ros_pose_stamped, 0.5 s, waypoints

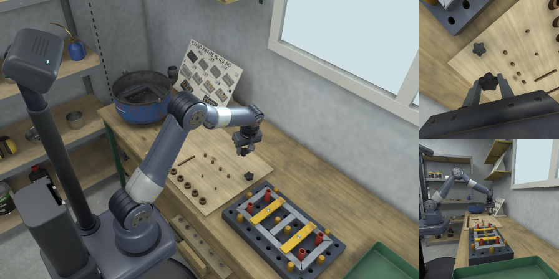R 603 37 144, 6 15 -99, -94 34 0, 38. Base. Camera -157 -660 1169, 46 56 -68, 78 -63 1
pose: {position: {x: 0.6034, y: 0.0370, z: 0.1444}, orientation: {x: -0.574, y: 0.814, z: 0.047, w: 0.068}}
gripper: {position: 0.0380}
base: {forward: 0.0000, left: 0.0000, turn_left: 0.000}

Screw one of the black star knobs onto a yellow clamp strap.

pose: {position: {x: 0.5567, y: -0.1569, z: 0.1440}, orientation: {x: -0.747, y: 0.659, z: 0.069, w: 0.054}}
gripper: {position: 0.0281}
base: {forward: 0.0000, left: -0.0001, turn_left: 0.000}
